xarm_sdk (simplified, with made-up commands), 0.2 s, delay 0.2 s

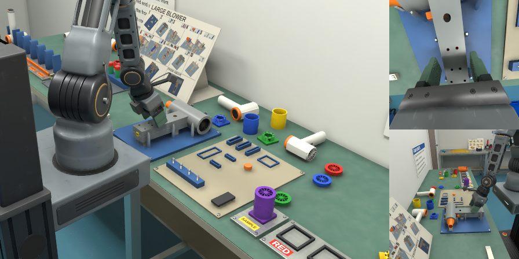R 396 124 81, 41 -4 -91, -11 -99 -1, 60. Base. Camera -519 -899 787, 64 60 -48, 70 -72 4
arm.set_servo_cartesian([395.7, 123.7, 80.8, -179.5, -24.1, -6.4])
arm.set_gripper_position(538)
base.move(0.0, 0.0, 0.0)

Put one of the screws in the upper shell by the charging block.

arm.set_servo_cartesian([395.5, 123.9, 105.8, -179.4, -24.2, -6.4])
